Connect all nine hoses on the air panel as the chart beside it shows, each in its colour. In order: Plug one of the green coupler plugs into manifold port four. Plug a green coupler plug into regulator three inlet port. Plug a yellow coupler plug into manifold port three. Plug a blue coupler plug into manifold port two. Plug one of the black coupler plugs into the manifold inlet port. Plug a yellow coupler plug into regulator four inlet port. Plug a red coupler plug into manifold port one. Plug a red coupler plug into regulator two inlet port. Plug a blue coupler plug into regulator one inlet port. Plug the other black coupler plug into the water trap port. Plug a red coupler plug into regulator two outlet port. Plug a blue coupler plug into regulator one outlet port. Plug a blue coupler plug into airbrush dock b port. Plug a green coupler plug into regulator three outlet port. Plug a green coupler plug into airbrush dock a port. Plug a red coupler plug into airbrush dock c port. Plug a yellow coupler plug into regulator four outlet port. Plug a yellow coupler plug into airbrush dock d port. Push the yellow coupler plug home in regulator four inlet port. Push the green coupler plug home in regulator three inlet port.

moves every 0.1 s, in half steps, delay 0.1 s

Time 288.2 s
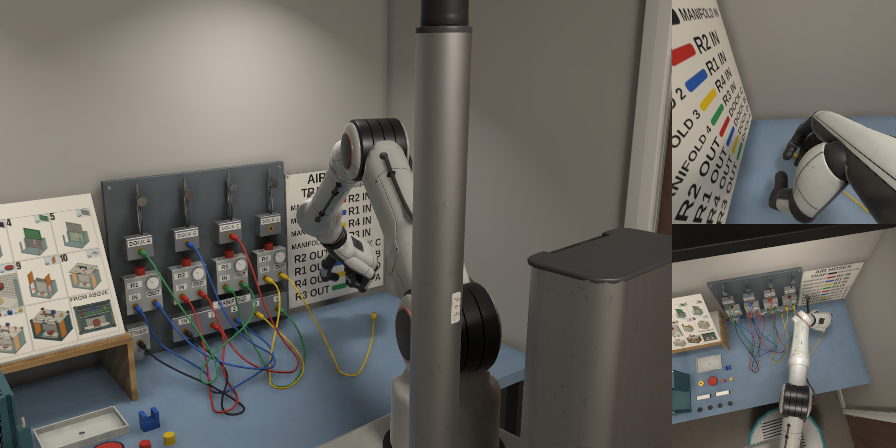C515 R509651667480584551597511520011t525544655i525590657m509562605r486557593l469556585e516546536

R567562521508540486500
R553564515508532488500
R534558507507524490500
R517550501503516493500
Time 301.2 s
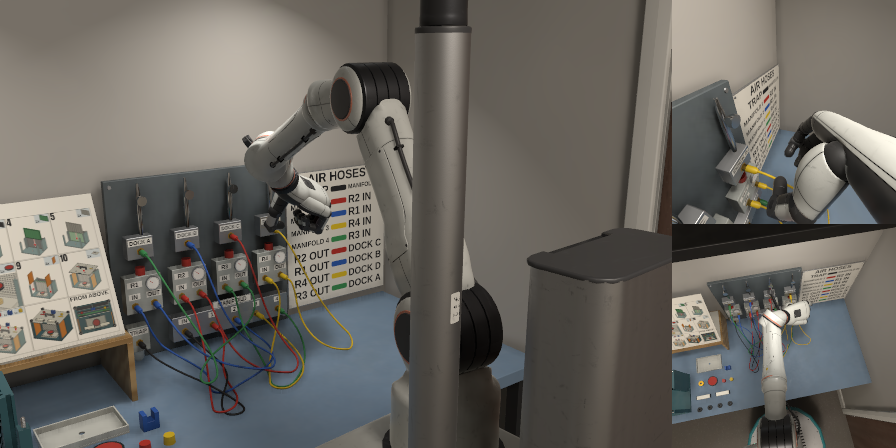C515 R477605640471584545584500555023t524535654i524597657m509561605r486557593l470556584e517517503

R589474439496498498500
R591474440495496496500
R590476442495496496500
R585478442495496498500
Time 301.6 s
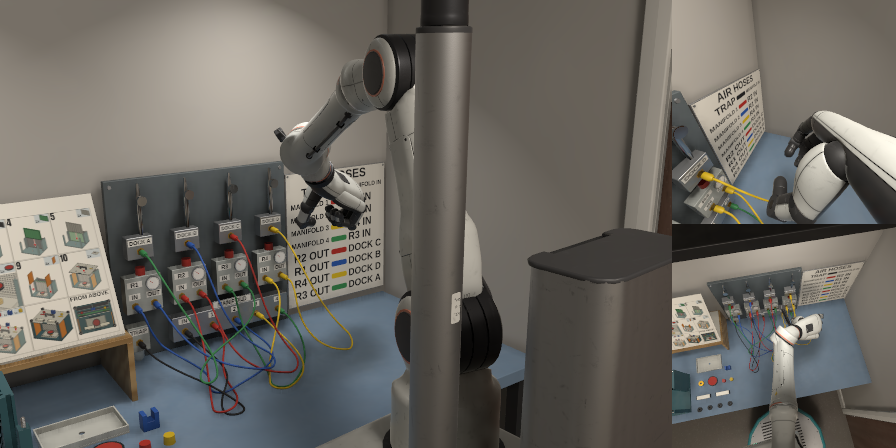C515 R494600628471585543583500556023t524535654i524597657m509561605r486557593l470556584e525510492

R578480448
R568482456
R555484466499500497500
R544486471
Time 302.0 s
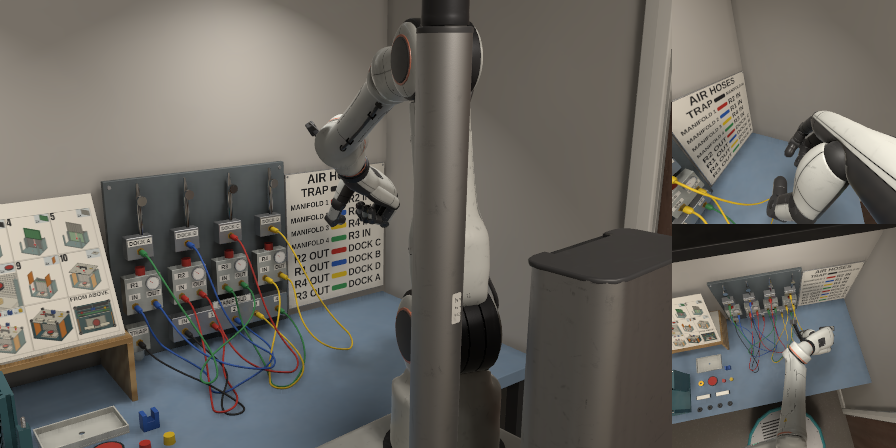C515 R511596616470586542582500558023t524535654i524597657m509561605r486557593l470556584e534505474

R531490479
R522492486
R510496492
hold
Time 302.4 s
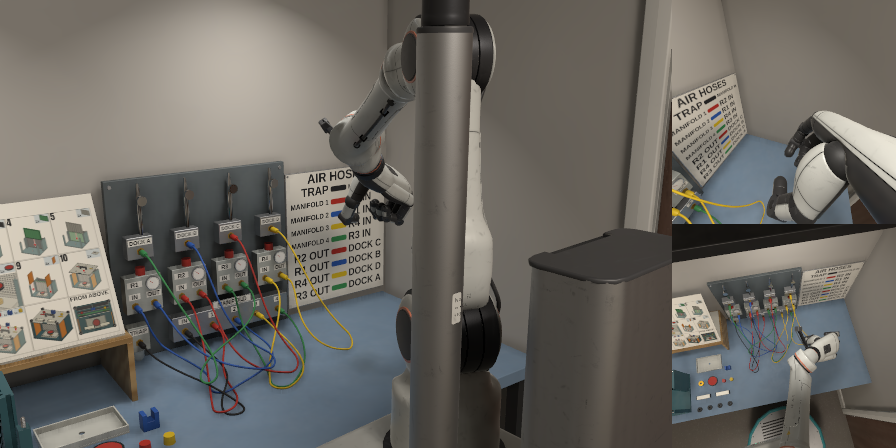C515 R516594613471586542582500558023t524535654i524597657m509561605r486557593l470556584e536504470

hold
hold
R493508501t501506500i501494499
R482516501t500512500i501488500
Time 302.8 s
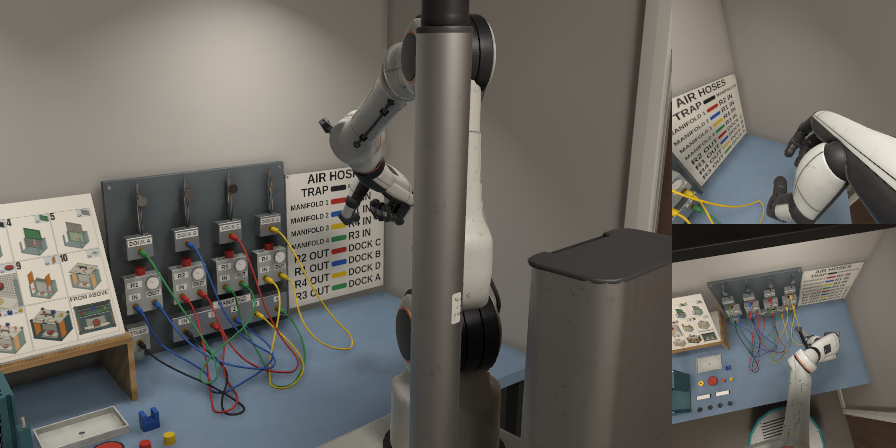C515 R516594613471586542582500558022t524536654i524597657m509561605r486557593l470556584e536504470

R471526500t500511500i501489500
R465536500t500508500i501495500
R453546501t500495500i500498499
R444554503t500500497i501492496m500501497r500500497l500500498
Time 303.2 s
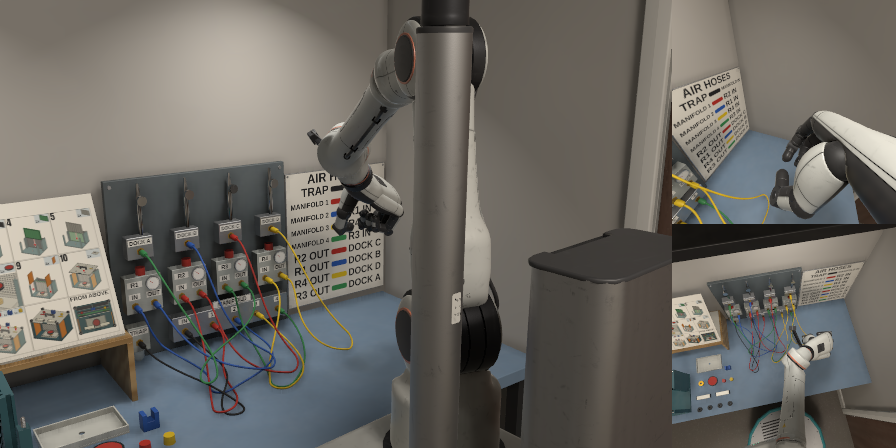C515 R508603613471586541582500558006t524547655i525586657m509561605r486557593l470556584e533505476

R431564506t500499500i500498500m500501501r500500501l500500501
R425572510r500500501l500500501
R425576510503500499500t501507499i501496499m500500499r500500499l500500499
R428576514504500500500t500502501i500501501m499500501r499500500l501500500
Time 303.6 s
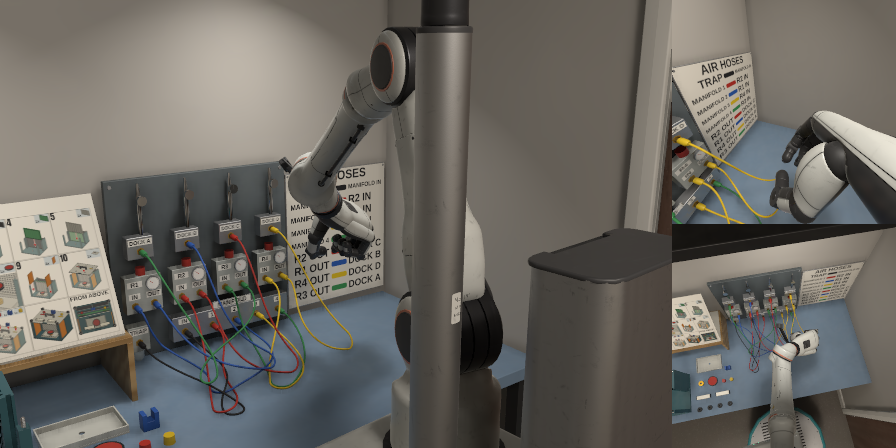C515 R494616616472586542582499557006t524546654i525584656m509562605r486557594l470556585e527508486

R429568527506498501500t500501501r500500501
R429558545504498500500i499504501m500500502l500500501
R433542562504500500500
R438528571504500500500
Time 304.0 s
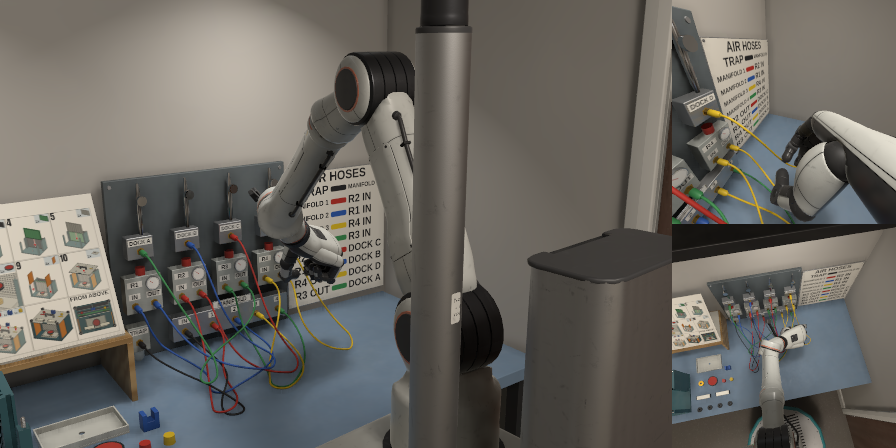C515 R476632626473585545582496558003t525549655i525585656m509562606r486557594l470555585e512518505

R449518569
R457514562
R465512548
R471512540
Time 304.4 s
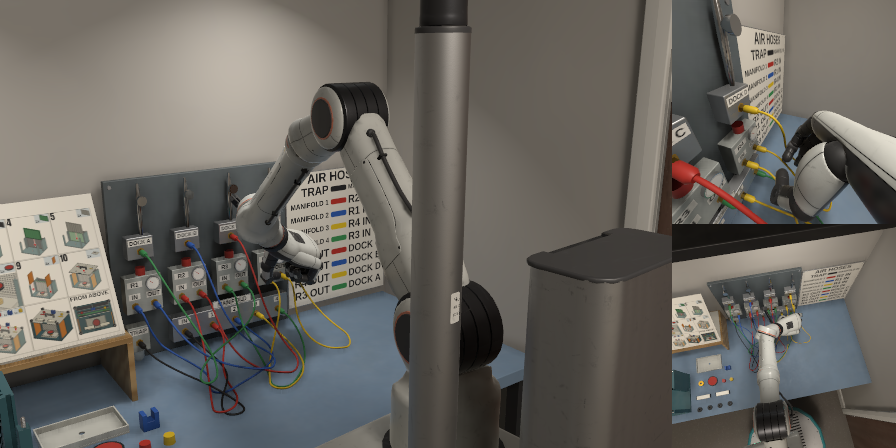C515 R466637640473585545581495558004t525548655i525585656m509562606r486557594l469555585e505529515

R481508529
R488504521
R496500509
hold
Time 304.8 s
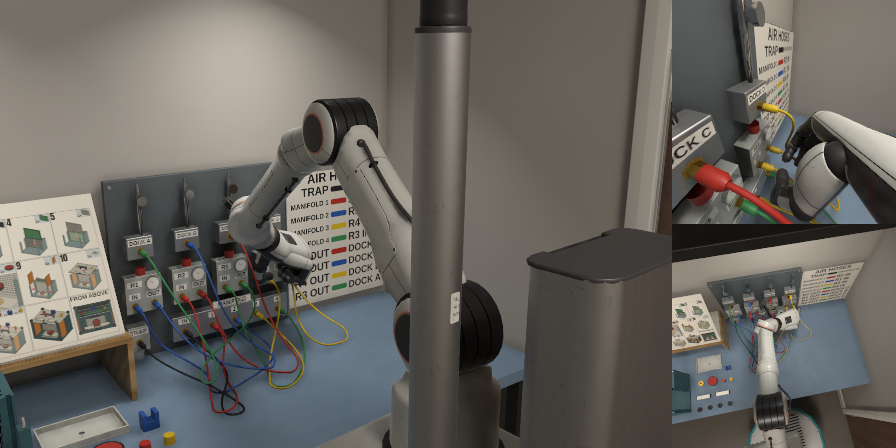C515 R463639645473585545581495558004t525548655i525585656m509562606r486557594l469555585e503533519

hold
hold
hold
hold
R496504505i500500501
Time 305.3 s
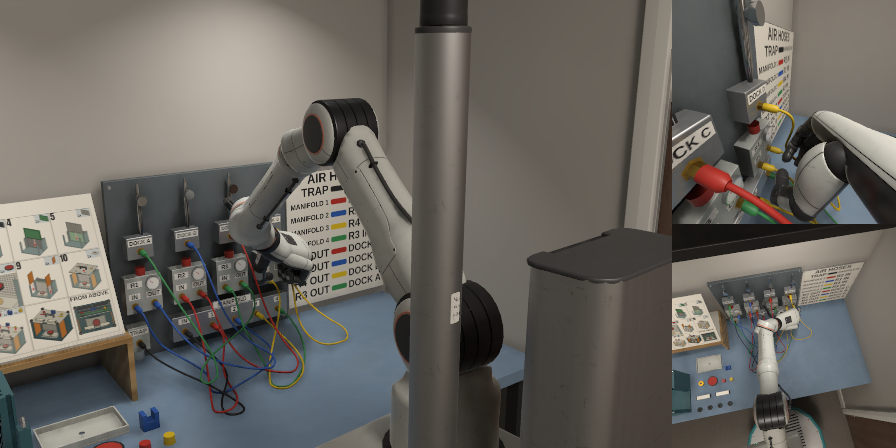C515 R463639645473585545581495558004t525548655i525585656m509562606r486557594l469555585e503533519

R491512509
R491514509
R496512505i500499500
R498508504
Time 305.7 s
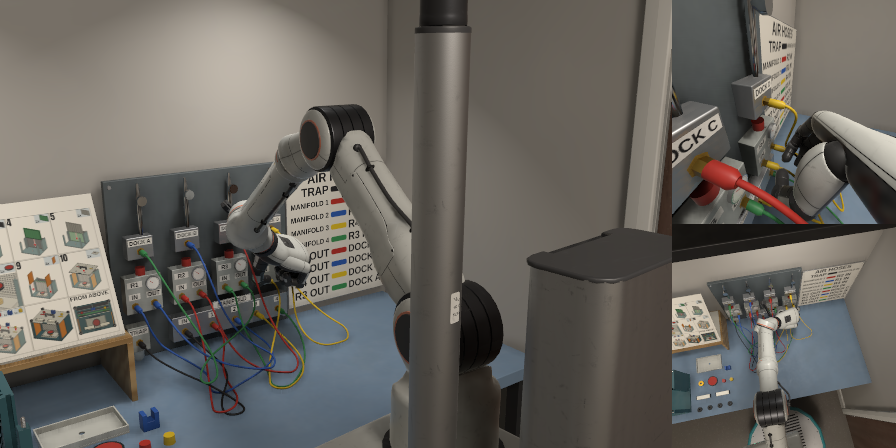C515 R461641647473585545581495558004t525548655i525585657m509562606r486557594l469555585e501536521

R499510502
Ri500500499
hold
hold
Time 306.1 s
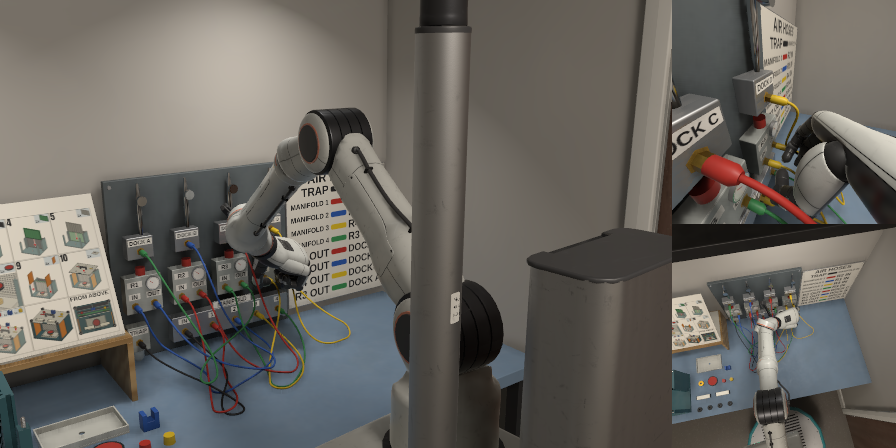C515 R461643648473585546581495558004t525548655i526584656m509562606r486557594l469555585e501537522

Ri499500500
hold
Rt500503500i500498501
Rt500505500i501496501
Rt500505500i501495500
Rt500504500i501494500
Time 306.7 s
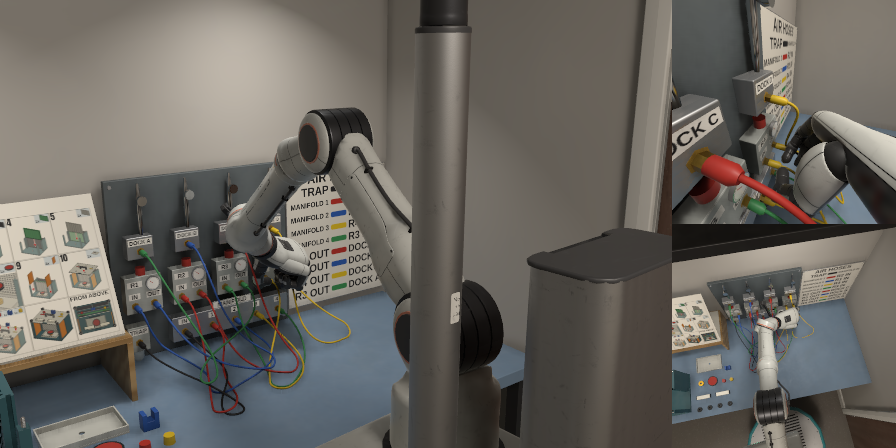C515 R461643648473585546581495558000t525552655i526582657m509562606r486557594l469555585e501537522

Rt499503500i500494500
Rt499503500i500494500
Rt500504500i500500499
Rt501503498i501495497m500500499r500500499
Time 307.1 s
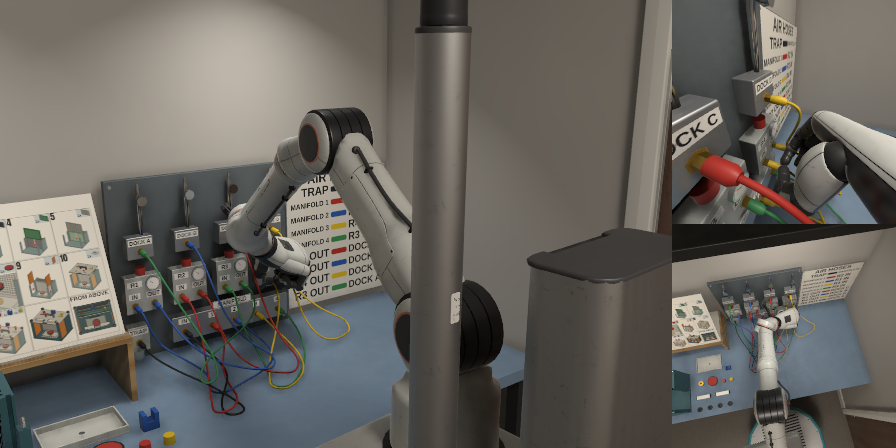C515 R461643648473585546582495558000t524555655i526578658m509562606r486557594l469555585e501537522

Rt501504498i501494497m500500497r500500498l501500498
R499498502m500500496r500500497l501500497
Rr500500497
R497500503t501503498m500500498l500501498
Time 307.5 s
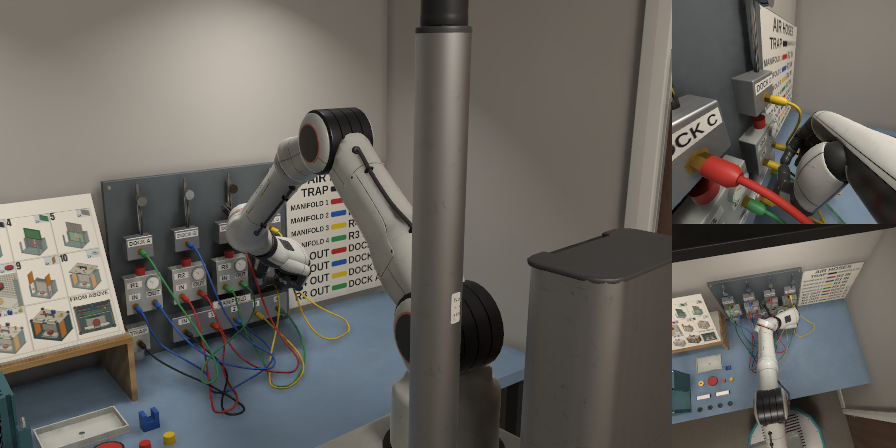C515 R461643648473585545582495558000t524556655i526577657m509562602r486557591l470556582e501537522

R496500505r500501498
R496498505
R496498505
R495498502
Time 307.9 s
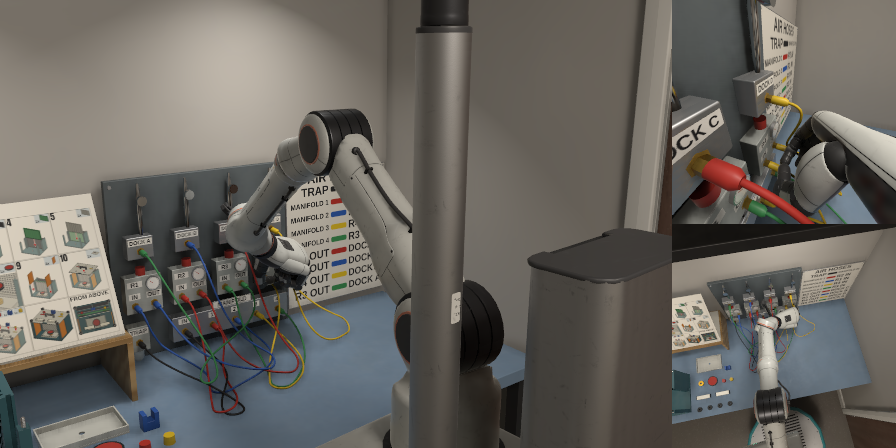C515 R461643648473585546582495558000t524557653i526575657m509562601r486558589l470557581e501538522

R495500502
hold
R495500502
hold
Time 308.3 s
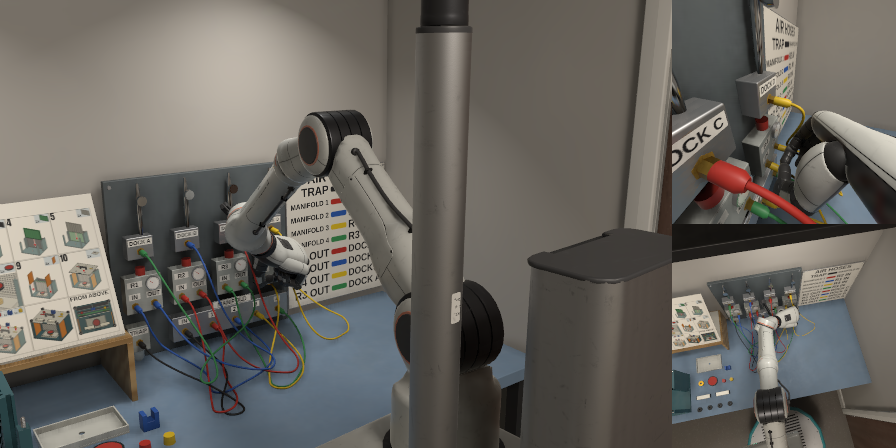C515 R460642649473585546581495558000t524558653i526575657m509562601r486558589l470557581e500538522

R495502502
hold
R495502502
R495502502
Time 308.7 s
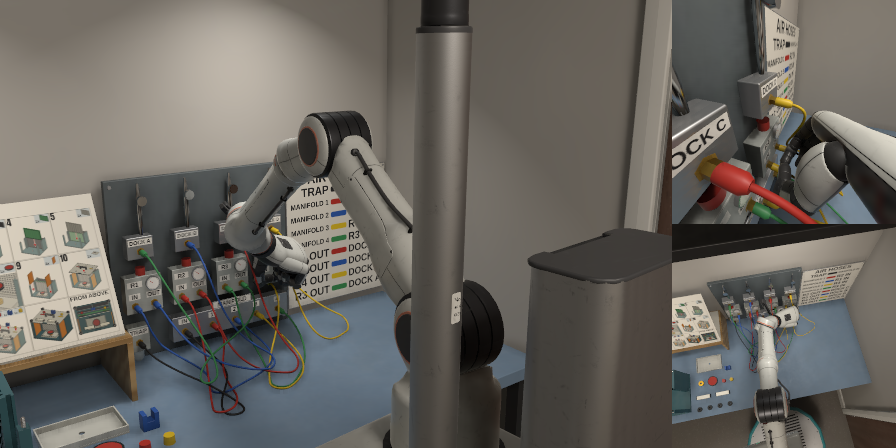C515 R460642650473585546581495558000t524558653i526575657m509562601r486558589l470557581e500538523

R494502504
hold
R495504502
hold
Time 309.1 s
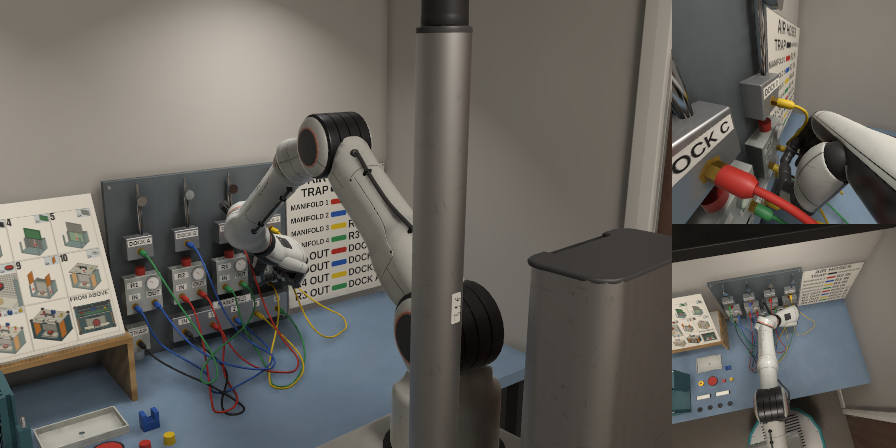C515 R459642650473585546581495558000t524558652i526575656m509562601r486558589l470557581e500539523

hold
R501498498
hold
hold
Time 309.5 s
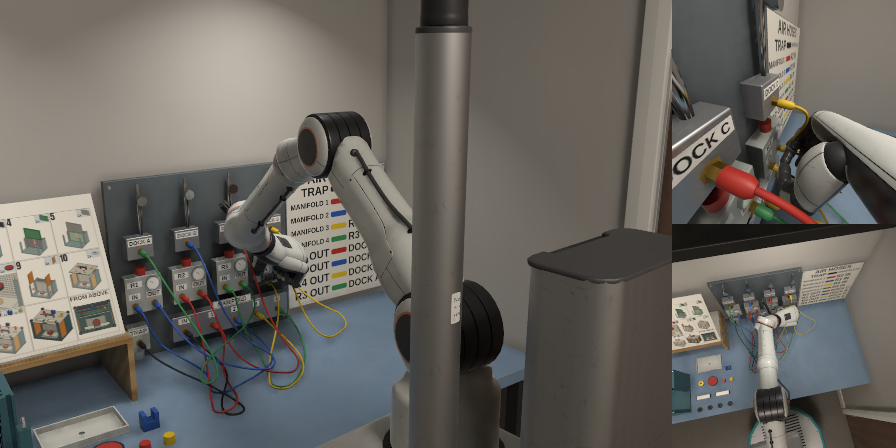C515 R459642650473585545581495558000t524558653i526575656m509562601r486558589l470557581e500539523

hold
R501498498
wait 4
R500502500t501500500i500498499
R497504501t500496501i500504500m499500502r500499502l500499502
R497506501t500492502i499509500m499500503r500500503l500500502
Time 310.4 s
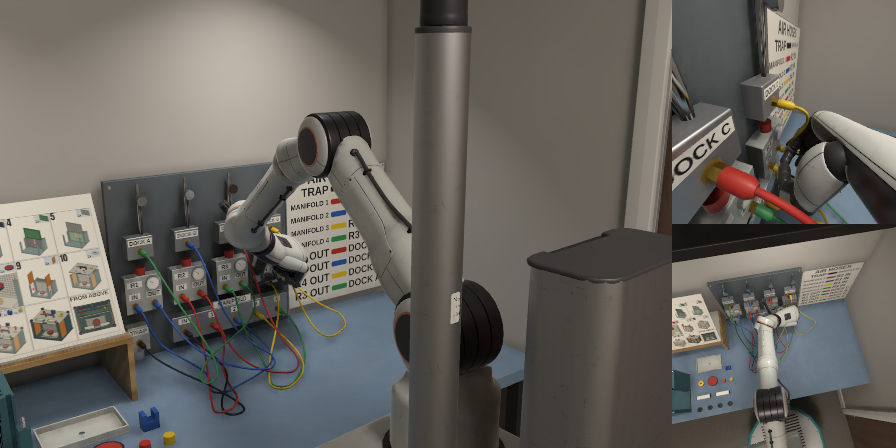C515 R459642650473585545581495558000t524557653i526575656m509562601r486558589l470556581e500539523

Rt500490502i499510500m500500503l500500503
Rt500489503m500500503r500500503l501500502
Rt500490504
hold
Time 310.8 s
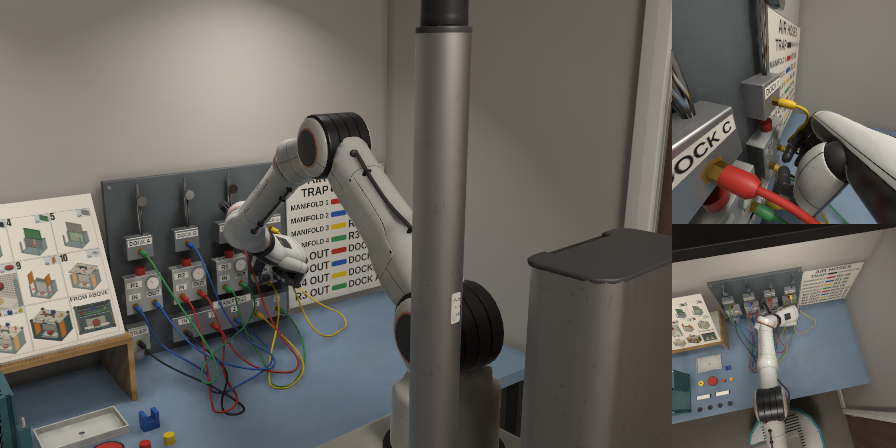C515 R459642650473585545581495558004t524548654i526585656m509562605r486558593l470556584e500539523

Rt500501500
Ri499500501
hold
hold
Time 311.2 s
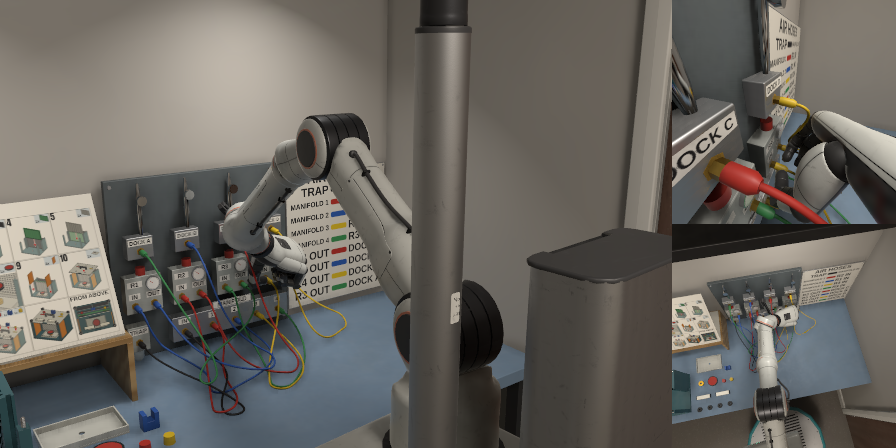C515 R459642650473585546581495558005t524547655i525585657m509562606r486557594l470556584e500539523

R500500500
R499500502
R499500502
R499500502
hold
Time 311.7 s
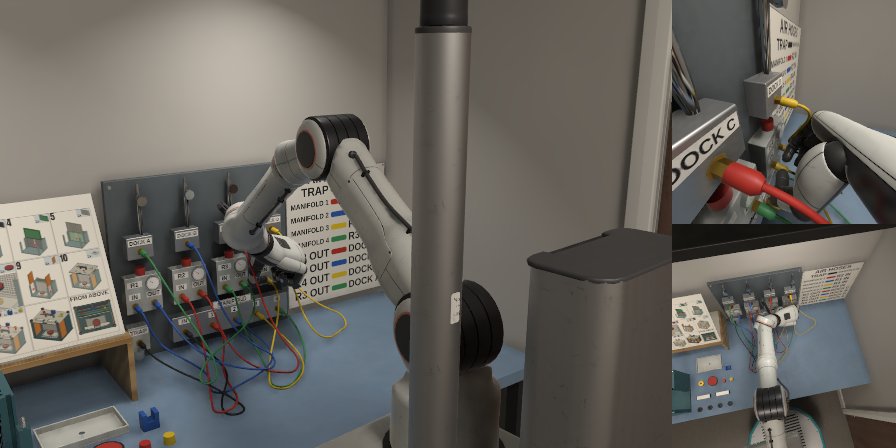C515 R459642651473585546582495558005t524547655i525585657m509562606r486557594l470556584e499540523

hold
hold
Rt500505500i501495500
hold
Ri501494500
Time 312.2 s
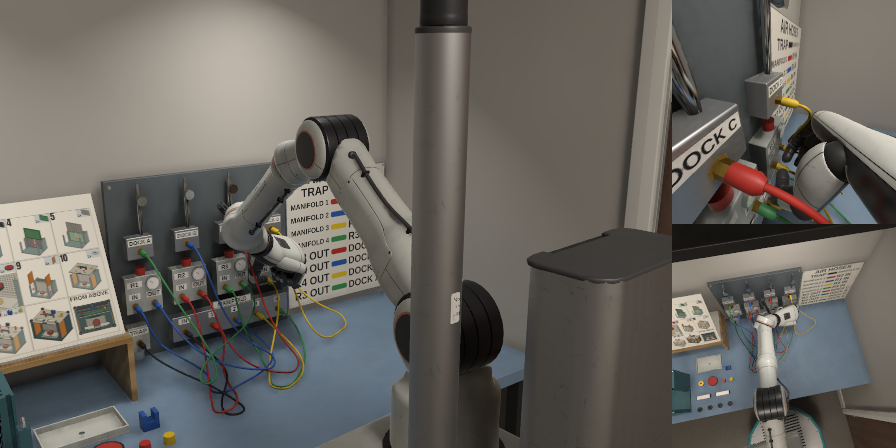C515 R458643651473585546581495558000t524551655i526582657m509562605r486557594l470556584e499540523

Rt500503500i500495500
Rt500498500i500495500
Rt500501498i500497498
Rt501507496i502492495m500500496r499500497l500500497
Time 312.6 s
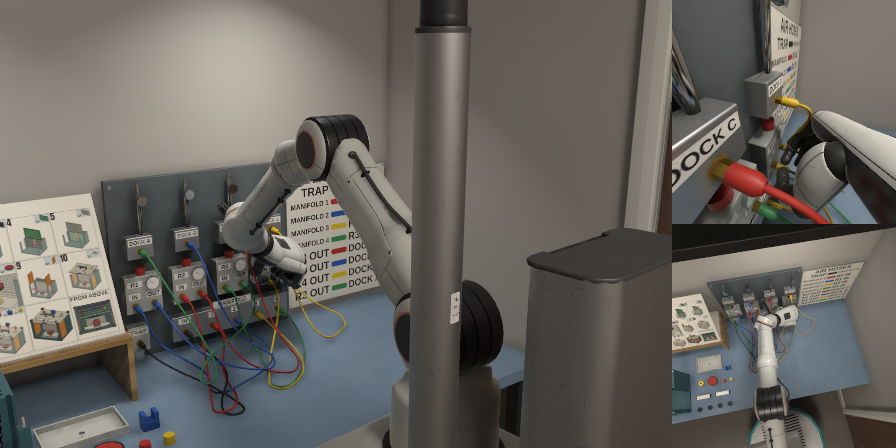C515 R459643651473585545581495558000t524551655i526578658m509562605r486557594l470556584e500540524

Rt501513495i502489494m500499495r499500496l500500496
R501498498t501514494i502488493m500500495r500500496l501500496
Rm500500495r500500496l501501496
Ri503487493m500500495r500500496
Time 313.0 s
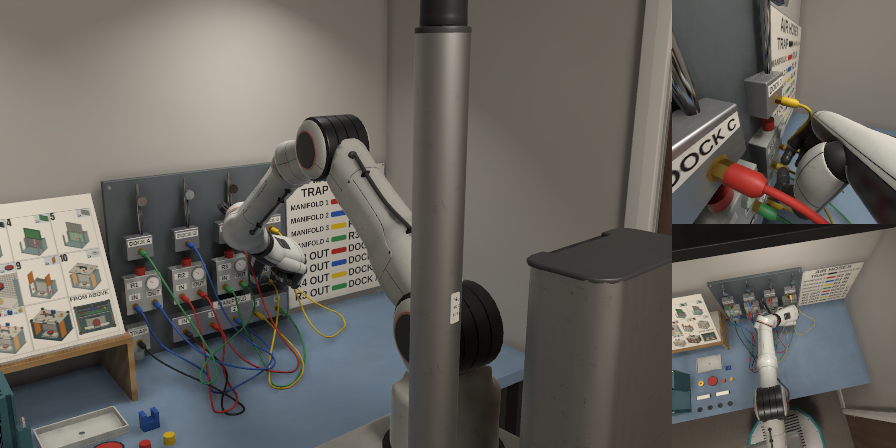C515 R458643651473585545581495558000t524552655i526579657m509562599r486557589l470556580e500540524

Rm500500496r500501496l500501497
Rm500500496r500501496l500501497
Rm500500496r500501496l500501497
Rm500500496r500501496l500501497
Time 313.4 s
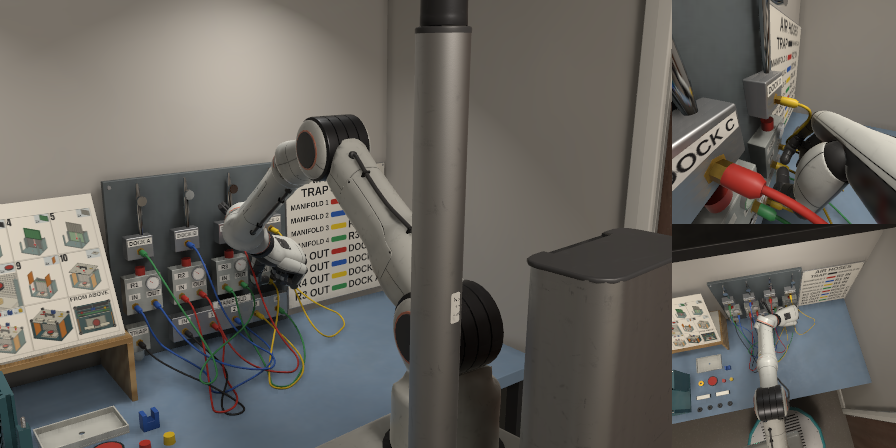C515 R459643651473585545582495558000t525552655i527579657m509562593r486558584l470558575e500540524

hold
R498496499t502518490i502482489m500502498r499502498l500501498
R496494498t502520489i502481488m500502498r499502498
R496492498i502480488
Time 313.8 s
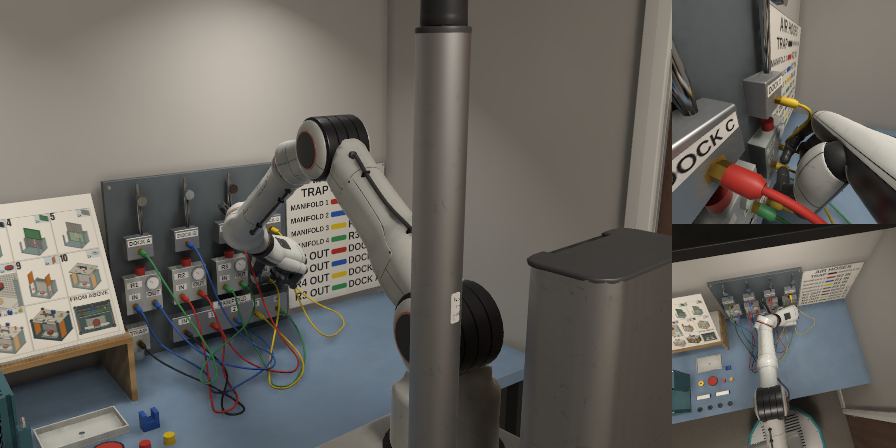C515 R459643651473585545582495557000t525553655i529579658m509563590r486560580l469559573e500540524

R495490498r500502499
R495492498
R495494498t503520489
R496494500i503479487
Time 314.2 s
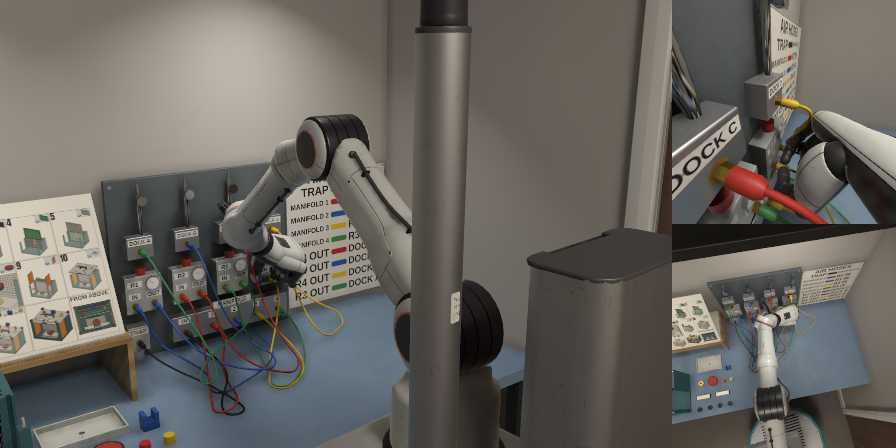C515 R458642651473585545582495557000t524553655i527579658m509564589r486561580l469559572e500540523

R493494501
R492494503
R491494505
R491494505
R490494507
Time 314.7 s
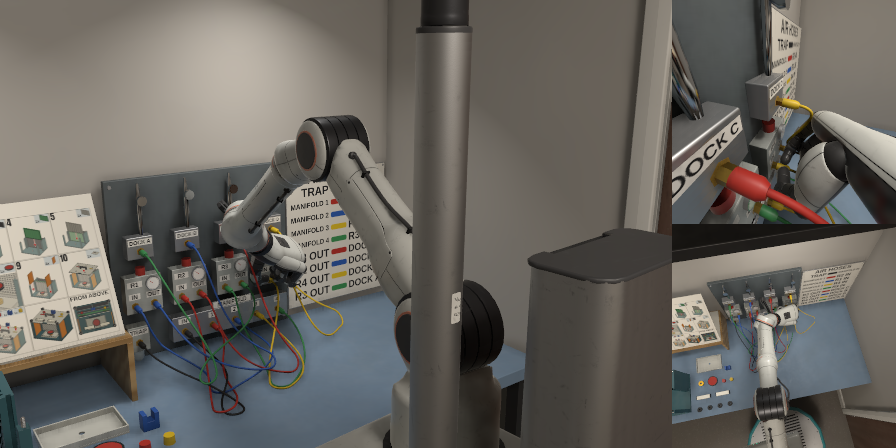C515 R458642651473585545582495557000t523553655i527579658m509564589r486561580l469559572e499540524

hold
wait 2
R493496501
R496496498
R497496497
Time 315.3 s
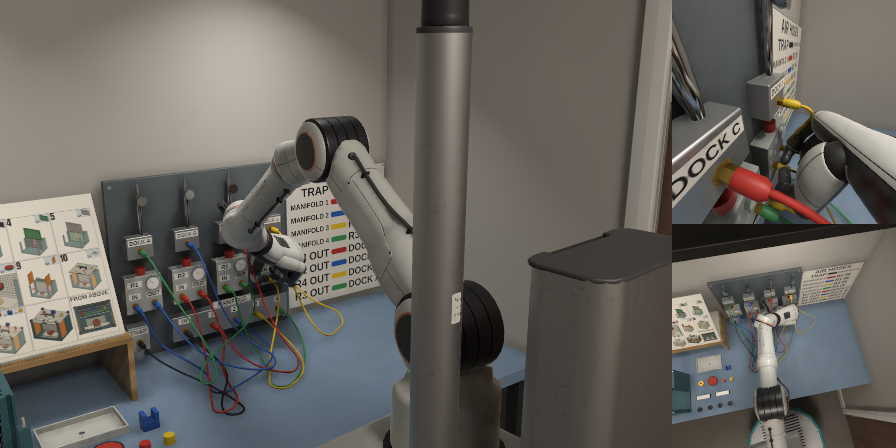C515 R458642652473585546582495557000t522553655i527579658m509564589r486561580l469559572e499540524

R499496493
hold
hold
R501496498500500500500
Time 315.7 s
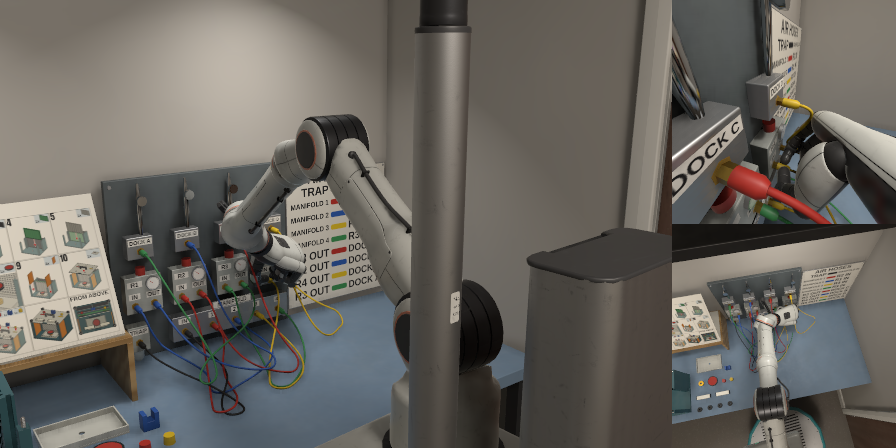C515 R458642651473585546582495558000t523553655i527579658m509564589r486561580l469559572e499540523

hold
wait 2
R501498498
hold
hold
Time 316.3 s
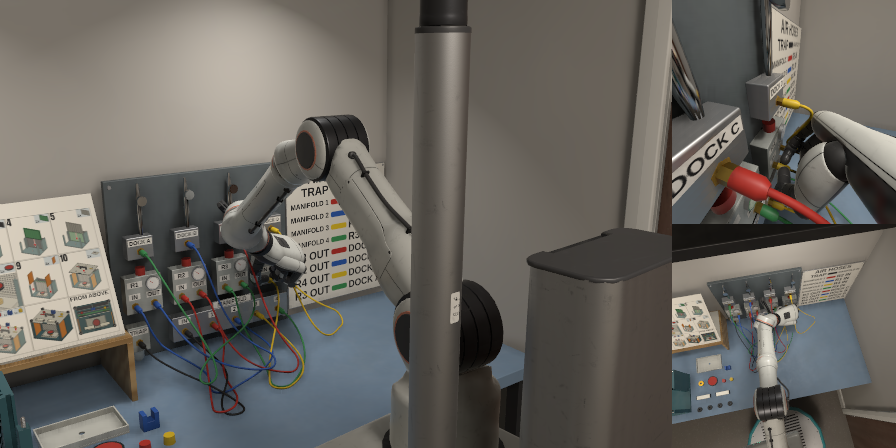C515 R458642651473585546582495557000t523553655i527579658m509564589r486561580l469559572e499540524

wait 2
Rt504517491i503482489m500500501r500499501l501500501
Rt503508495i501492493m500499507r500497504l501499502
Rt502498499i500503497m500499508r500499507l501497506
Rt502494500i500507499m500499513r500497511l501497510
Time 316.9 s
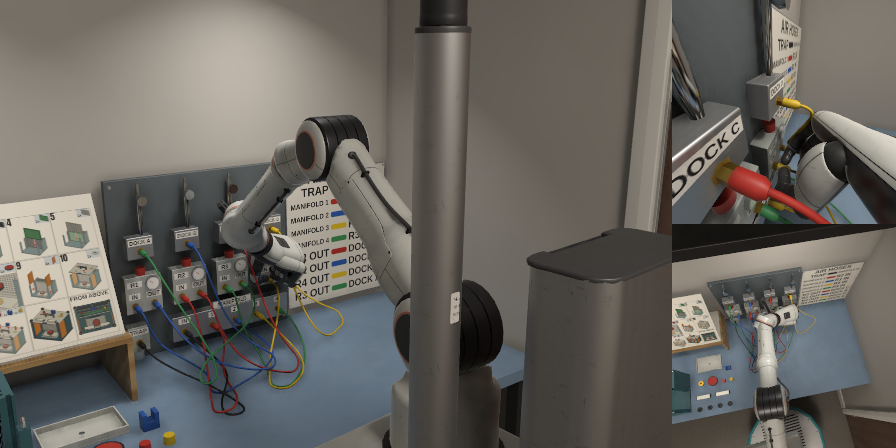C515 R458642651473585546582495558000t523553655i526580657m509563594r486559583l469558574e499540524

Rt501494500i499507500
Rm500500507r500498505l500499505
Rt500499500i500501500r500500503
Ri500499500
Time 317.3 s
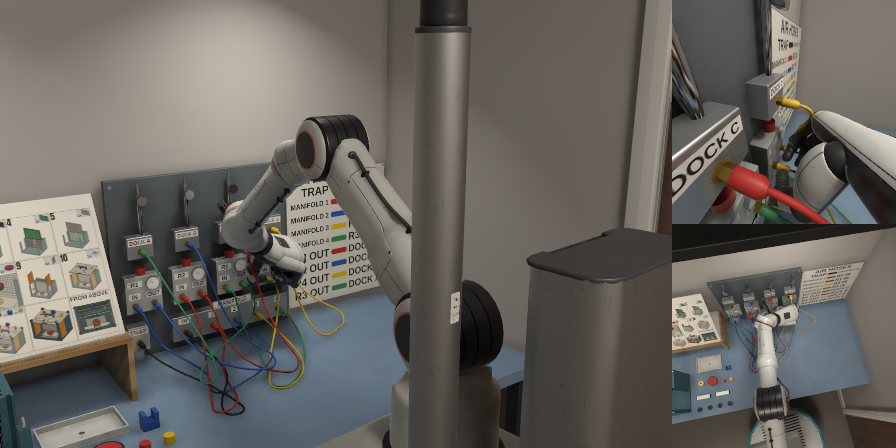C515 R458642651473585546582495558006t524547654i525587657m509562605r486557593l470555584e499540524

R506494492
R512488479
R520484465
R531486455
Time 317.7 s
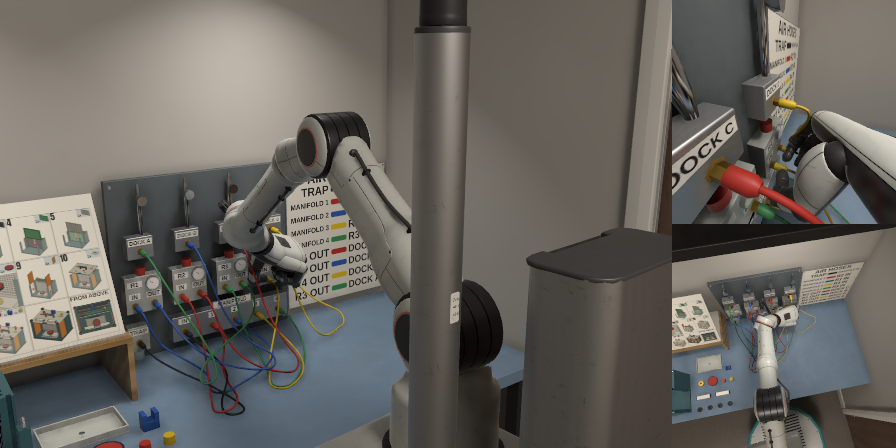C515 R459641649473585546582495557006t524547654i525586657m509562605r486557594l469555584e500538522

R543488443
R551490431
R557492416
R563492403
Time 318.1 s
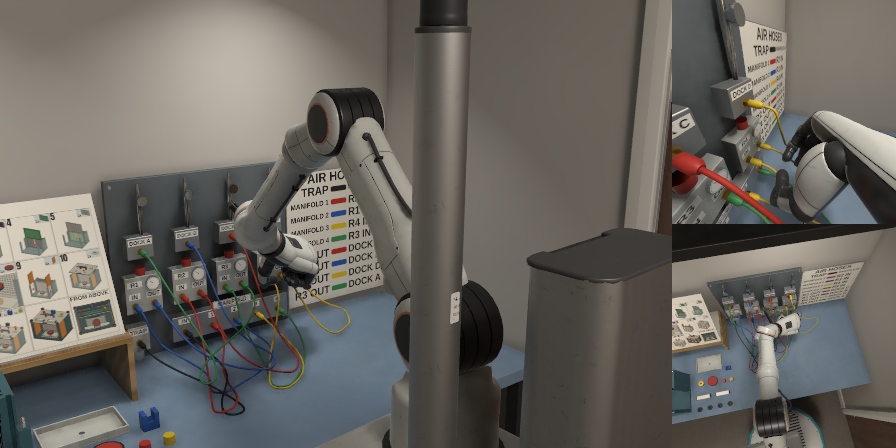C515 R469638635473584546582495558006t524547654i525586657m509562605r486557594l469555584e508524511

R540488393
R495484390
R448490411
R413498441
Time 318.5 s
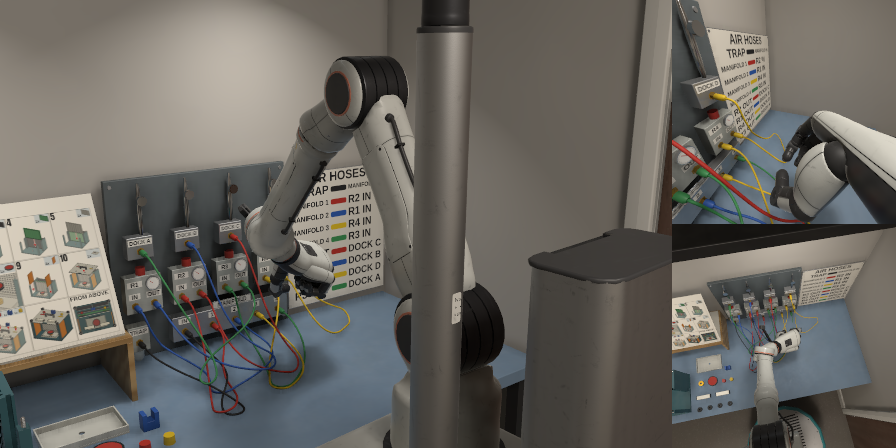C515 R472635612472584547582495558006t524547654i525586657m509562605r486557594l469555584e511516498

R400502492
R406504548
R421504574
R437504572
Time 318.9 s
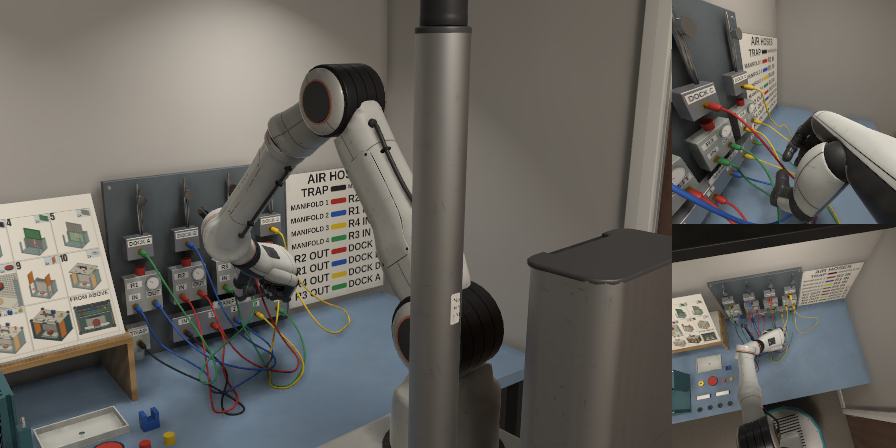C515 R454635613474585546582494557006t524547654i525586657m509562605r486557594l469555584e502521501

R447502564
R458506554
R469506539
R479504528m499500500
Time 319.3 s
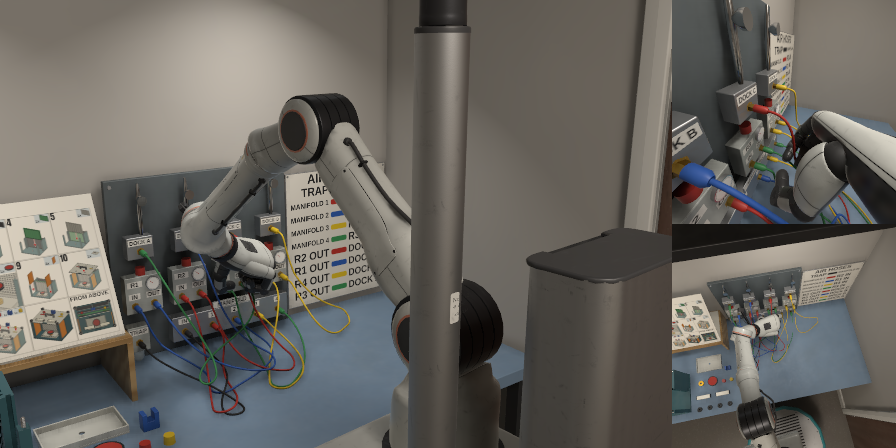C515 R442637627474585545582495557006t524547655i525586657m509562605r486557594l469555584e494532511

R489502515
R498500505
hold
hold
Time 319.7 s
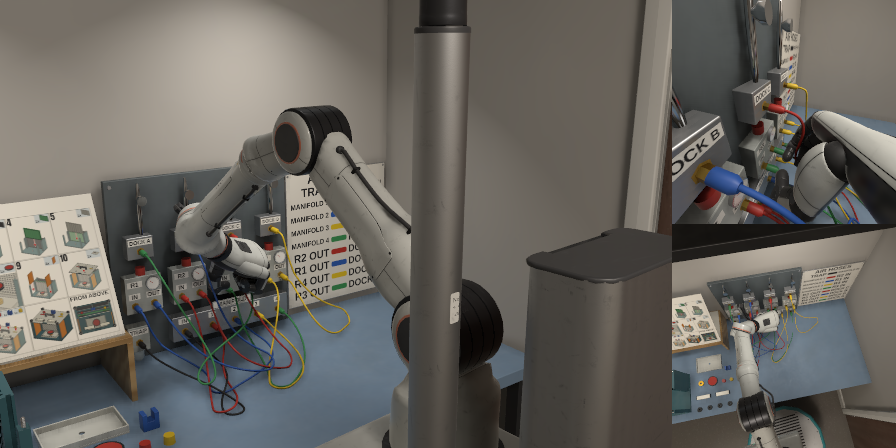C515 R439639631473585545582495557006t524547655i525586657m509562605r486557594l469555584e492535513

hold
hold
R500498500
R495504506
R489510515
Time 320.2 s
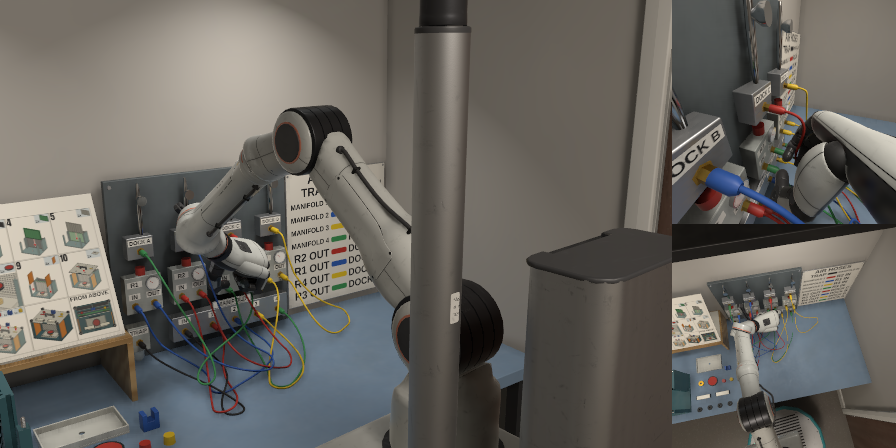C515 R439639631473585546582495558006t524547655i525586657m509562605r486557594l469555584e492535513

R489514515
R493514510
R497512507
R498508505
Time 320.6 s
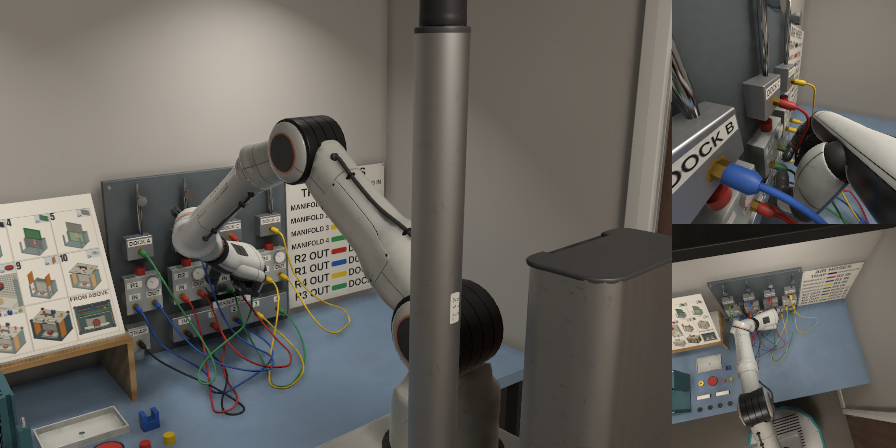C515 R436642635473585546582495558006t524547655i525586657m509562605r486557594l469555584e490540516

R499506502m500500501
hold
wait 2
Rt500505500i500495500
hold
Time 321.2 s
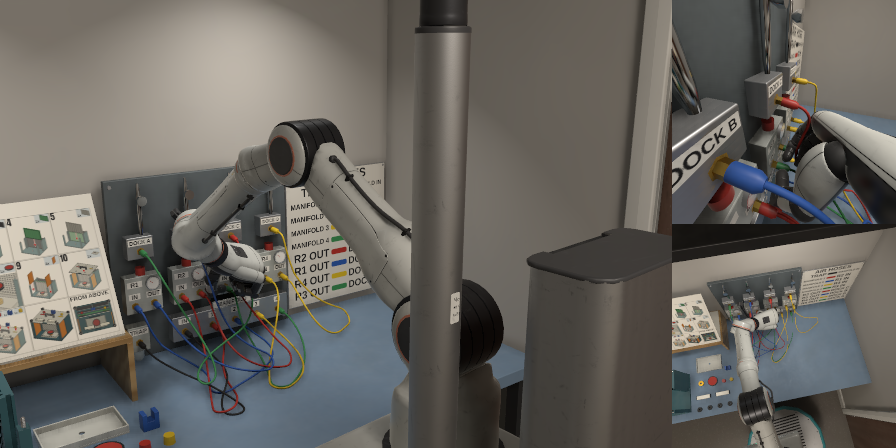C515 R436642635473585546582494557005t524547655i525586657m509562606r486557594l469555584e489541517

Ri501495500
Rt500503500i501495500m500501500
Ri501495500
Rt500503500i500501500
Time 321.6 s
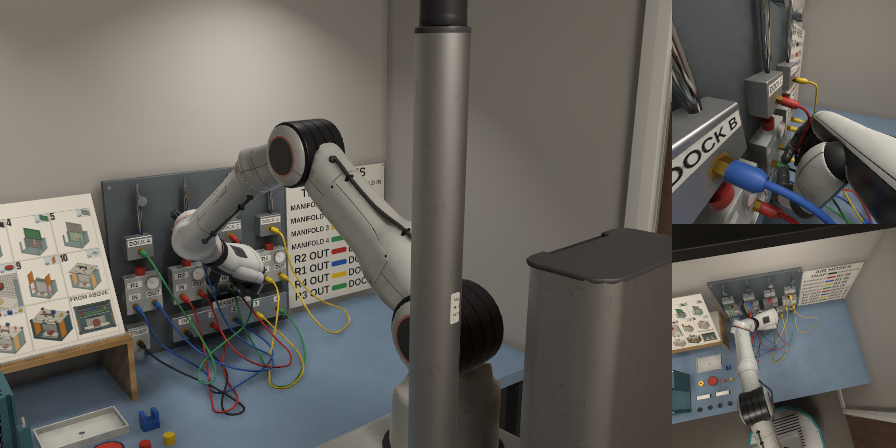C515 R436643635473585546582495558000t524552655i526581657m509562606r486557594l469555584e489541517

Rt500502499i500497498r500500499
Rt500503498i500495498m500500497r500500497l501501498
Rm500500496r500500496l501501497
Rt501504498i501494498m500500495r500500496l501501497
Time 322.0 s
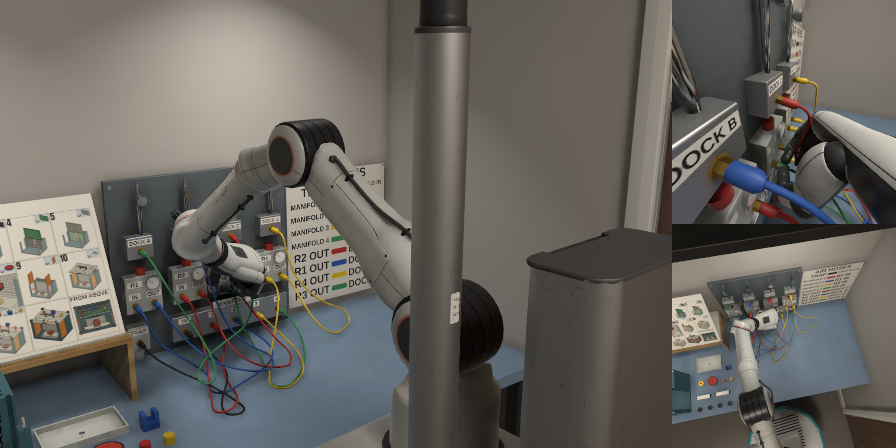C515 R436643635473585546582495558000t524552655i526579657m509562603r486557591l470556582e489541517

R501500498t501505497i501494497m500500496r500501496l500501497
Rt501506497m500500496l500501497
Ri501493497m500500497r500501497l500500497
Rt501507497m500500497r499501497l500500498
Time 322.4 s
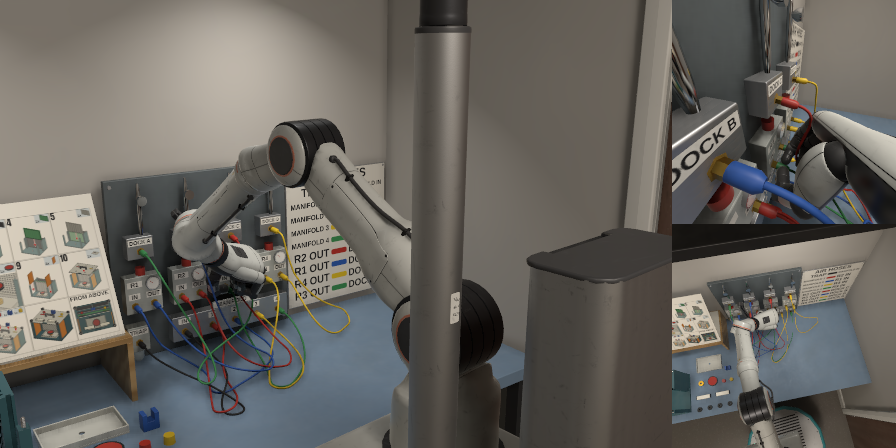C515 R436643635473585546582495558000t524552655i526579657m509563597r486558587l470557578e489541517

Rt501508496i502492496m500500497r499501497l500500498
Rt501509496i502491495
R498496499
R498494499t501510496i502490495m500500501l501500500
R498492499t501510495
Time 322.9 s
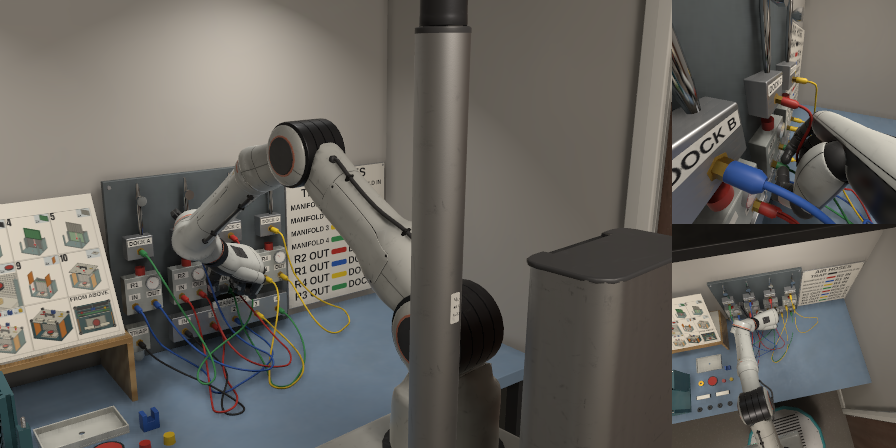C515 R436643635473585546582495557000t525553655i527579657m509563595r486559585l469557577e489541517

Rt501511495i502489494
R496494500t501512494i501488493m500500499
Ri501487493
R495494502
